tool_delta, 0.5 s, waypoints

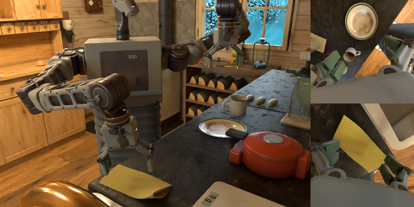R -82 417 638, 13 99 6, -99 13 9, 112. L 269 230 1059, 0 100 0, -99 0 -12, 112. Camera 1383, -1 34 94, 100 3 0

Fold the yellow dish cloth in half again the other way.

R487495519489512554501 L500500500500500500500
